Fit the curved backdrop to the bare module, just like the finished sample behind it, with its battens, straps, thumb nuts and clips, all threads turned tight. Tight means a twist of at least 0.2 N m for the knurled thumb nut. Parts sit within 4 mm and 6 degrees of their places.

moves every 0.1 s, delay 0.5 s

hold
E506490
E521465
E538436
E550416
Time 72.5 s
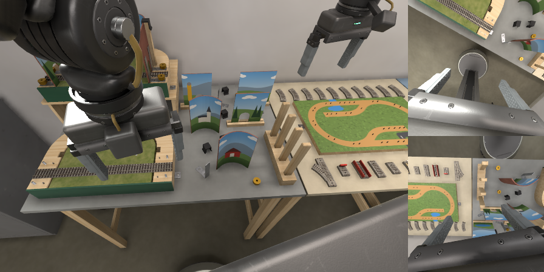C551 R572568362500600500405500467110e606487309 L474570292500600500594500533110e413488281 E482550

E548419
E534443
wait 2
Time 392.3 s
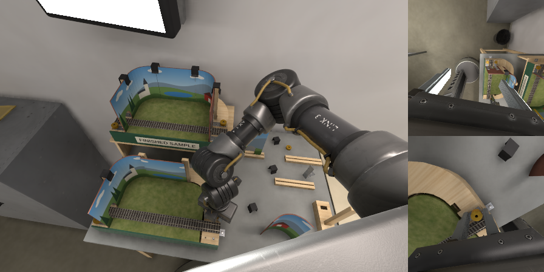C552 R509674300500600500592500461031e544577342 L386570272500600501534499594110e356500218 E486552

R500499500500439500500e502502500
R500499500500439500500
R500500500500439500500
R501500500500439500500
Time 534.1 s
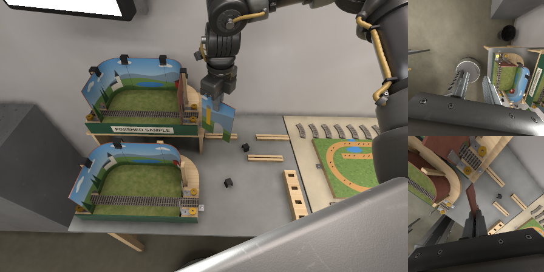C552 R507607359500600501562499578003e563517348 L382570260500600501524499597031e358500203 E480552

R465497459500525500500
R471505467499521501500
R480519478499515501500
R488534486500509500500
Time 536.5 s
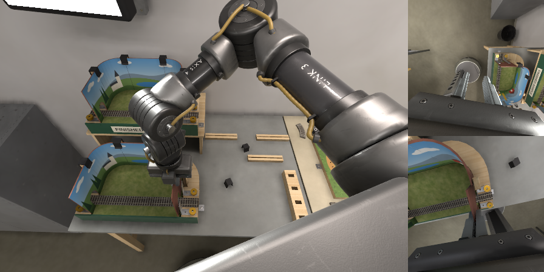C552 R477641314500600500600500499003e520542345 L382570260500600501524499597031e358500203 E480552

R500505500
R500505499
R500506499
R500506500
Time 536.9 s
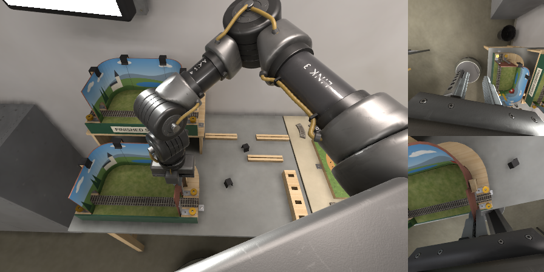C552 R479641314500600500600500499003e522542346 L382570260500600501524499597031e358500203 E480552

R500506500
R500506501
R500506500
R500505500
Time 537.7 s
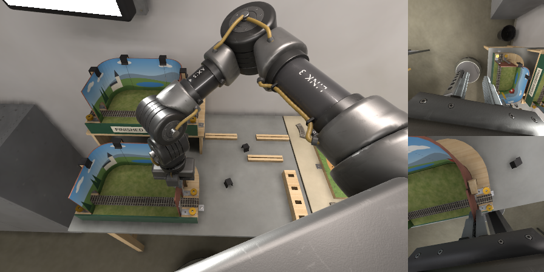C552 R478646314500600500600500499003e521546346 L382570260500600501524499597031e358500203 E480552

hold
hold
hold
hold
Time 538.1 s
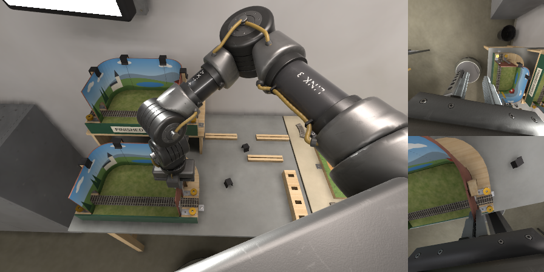C552 R478648314500600500600500499003e521548346 L382570260500600501524499597031e358500203 E480552

hold
R500500500500500500514
hold
hold
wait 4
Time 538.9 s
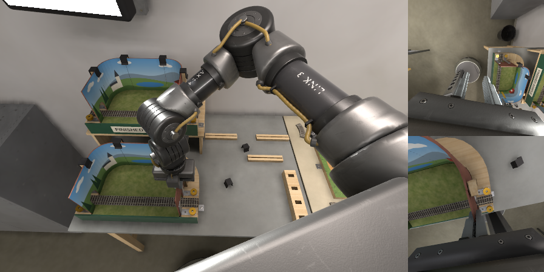C552 R478648314500600500600500499005e521548345 L382570260500600501524499597031e358500203 E480552

hold
hold
hold
R500493502500501500500
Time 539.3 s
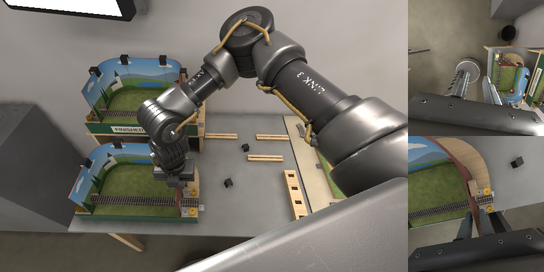C552 R478648314500600500600500499017e521548345 L382570260500600501524499597031e358500203 E480552

R500485505500502500500
R501474510500503500500
R502468516500505500521
R507471524500509500500
R513481531500512500500
R523492539500515500500
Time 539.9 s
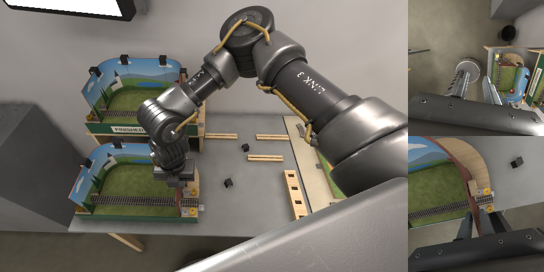C552 R478647315500600500600500499017e521547346 L382570260500600501524499597031e358500203 E480552

R532502544500518500500
R538513544500520500500e545508510
R541522541500520500500e541513507
R542529537500519500500
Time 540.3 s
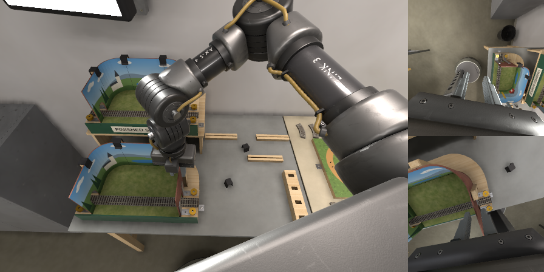C552 R480636321500600500600500491031e527538347 L382570260500600501524499597031e358500203 E480552

R542533535500519500500
R541534534501518500500
R543534533501518500500
R544534532500518500500
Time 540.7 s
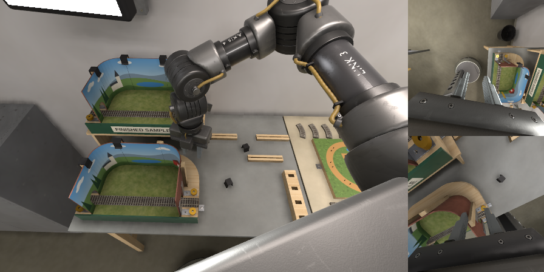C552 R491636339500600500594500466038e544538352 L382570260500600501524499597031e358500203 E480552

R544534530500518500500e530521496
R544534530501518500500e524520496
R543533528501518500500
R540531526500517500500
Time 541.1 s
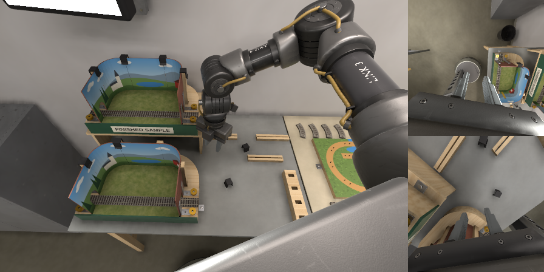C552 R508649354500600500581500442038e560547354 L382570260500600501524499597031e358500203 E480552

R537529523500515500500
R529524518501511500500
R522521513501509500500
R514517509501506500500
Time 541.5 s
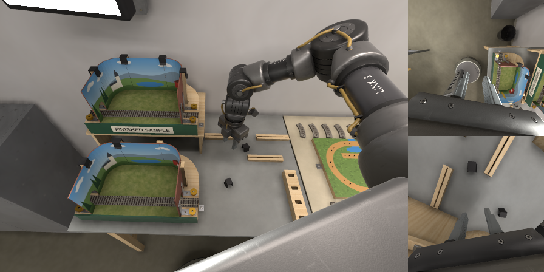C552 R526663368500600500563500423038e573557352 L382570260500600501524499597031e358500203 E480552

R508512505500503500500
R503506502
hold
R500500500
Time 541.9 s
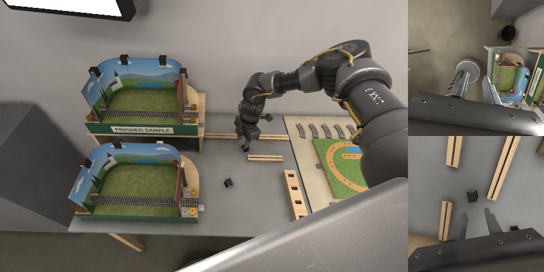C552 R541676377500600499545500411038e579566350 L382570260500600501524499597031e358500203 E480552

hold
R500501500
R500508501500501500500
R500515502
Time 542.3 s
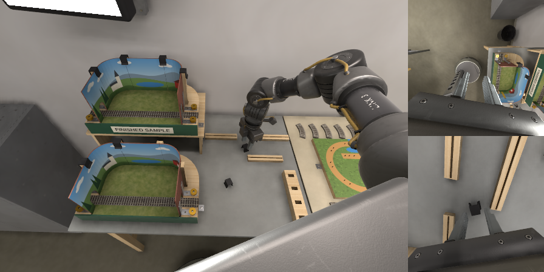C552 R546681380500600500540500408038e579570349 L382570260500600501524499597031e358500203 E480552

R500519501
R500518500
R500512500
hold
hold
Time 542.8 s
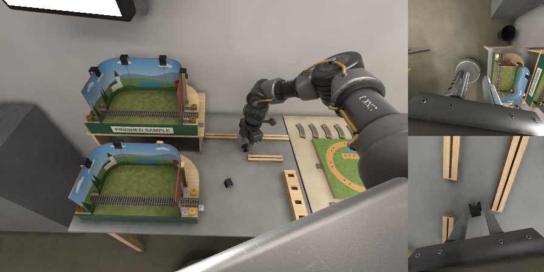C552 R546683381500600500539500408038e579571349 L382570260500600501524499597031e358500203 E480552

R500499500501500500462
hold
hold
hold
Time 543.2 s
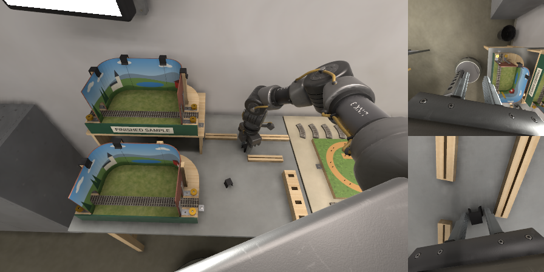C552 R546690381500600500539500408038e576576348 L382570260500600501524499597031e358500203 E480552

R500499500
R500494500
R500487500e503489503
R500477500e506480504
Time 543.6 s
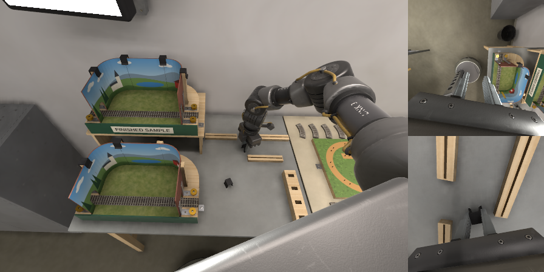C552 R546689381500600500539501408023e576576348 L382570260500600501524499597031e358500203 E480552

R501468499
R500464499
R500465500
R500473500
R501482500
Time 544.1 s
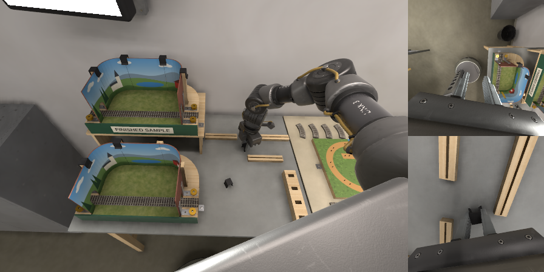C552 R546687381500600501539501408023e577574349 L382570260500600501524499597031e358500203 E480552

R500492500
hold
hold
R500500500
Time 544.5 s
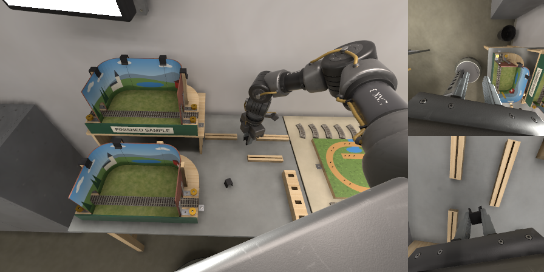C552 R546673381500600501539501408023e582564350 L382570260500600501524499597031e358500203 E480552

R499499499500499500500
R495496496500498500500
R490493492500495500500
R482488486500491500500
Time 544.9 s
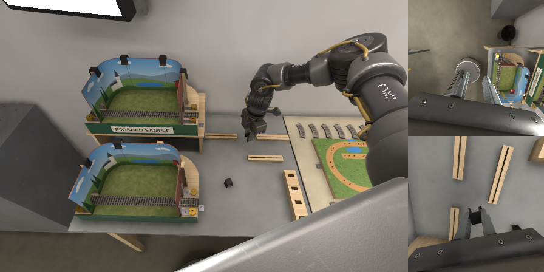C552 R546668381500600500539500408023e584561350 L382570260500600501524499597031e358500203 E480552

R473482480500487500500
R465477475500484500500e485481505
R460473470500481500500
R457471468499479500500
R456470467499478500500
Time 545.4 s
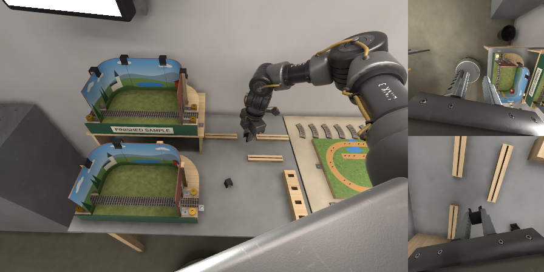C552 R544667379500600500542501409023e583560350 L382570260500600501524499597031e358500203 E480552

R456471467499478500500
R456471467500478499500
R457472468500479499500e461478502
R456471467499479500500e458477499
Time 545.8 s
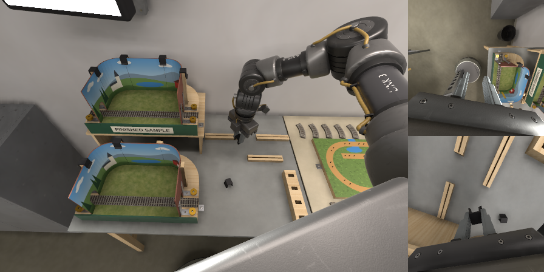C552 R530658369499600501562501421023e578553352 L382570260500600501524499597031e358500203 E480552

R456471467499479500500e459477497
R458473468500479500500e457480494
R460481470500480500500e458486493
R463490472500481500500e460491492
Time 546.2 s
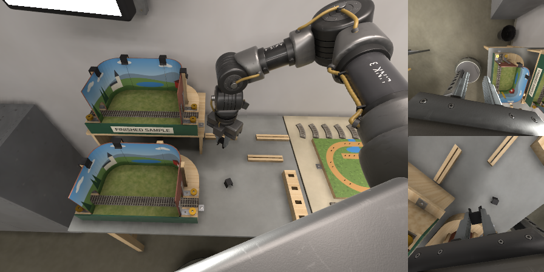C552 R512645355500600501583501445023e565545353 L382570260500600501524499597031e358500203 E480552

R469499477499485500500
R476505482499488500500
R485510489500493500500
R493510496500497501500
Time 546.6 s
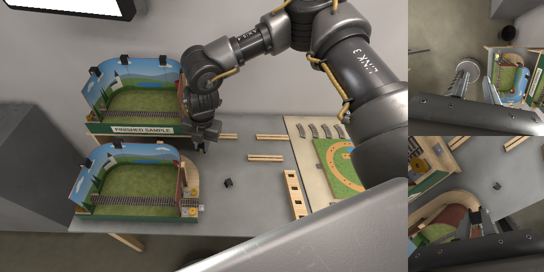C552 R494634341500600500596500473023e547536352 L382570260500600501524499597031e358500203 E480552

R499507499500499501500
hold
hold
hold
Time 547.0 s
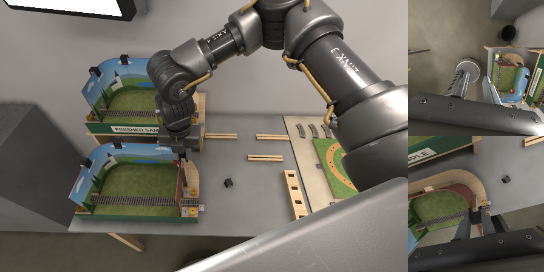C552 R481632331501600500600499496023e532534348 L382570260500600501524499597031e358500203 E480552

hold
R499502500
R500505500
R501506500
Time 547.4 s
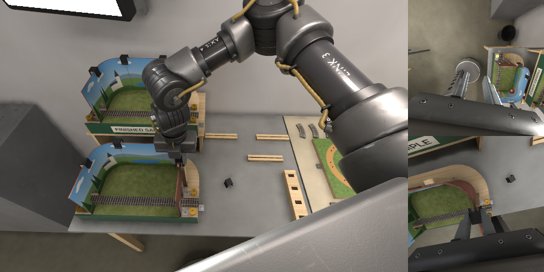C552 R479635329500600500600500499023e530537348 L382570260500600501524499597031e358500203 E480552

R501504500
R501504500
R503504499
R503505499
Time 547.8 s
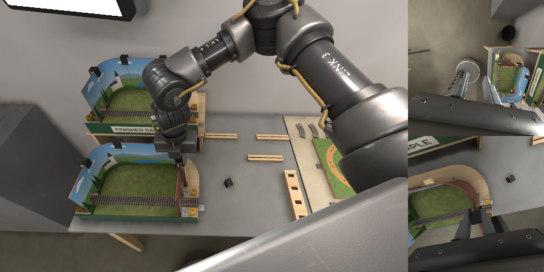C552 R479635329500600500600500499023e530537348 L382570260500600501524499597031e358500203 E480552

R502505500
R501506500
R500506500
R500506500
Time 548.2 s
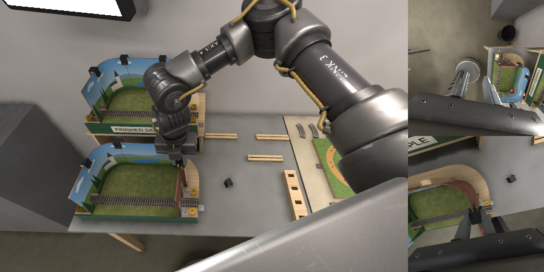C552 R479637329500600500600500499023e530539348 L382570260500600501524499597031e358500203 E480552

R500505500
R500505500
R500506500
R501505500
